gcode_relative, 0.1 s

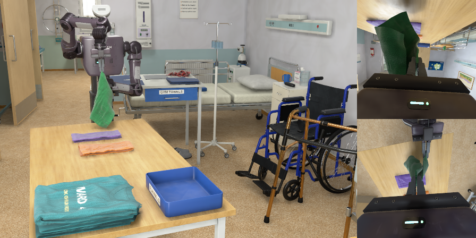R 579 -94 1190, 3 1 -100, 8 100 1, 3. L 551 -40 1002, 95 -8 -31, 8 100 0, 4. Base. Camera 2888 -460 1530, -90 33 -27, 34 94 0

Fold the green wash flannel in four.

T1 G91 G1 X0.0 Y0.0 Z0.0 A0.0 B0.0 C0.0 S0.0
T2 G91 G1 X0.0 Y0.0 Z0.0 A0.0 B0.0 C0.0 S0.0
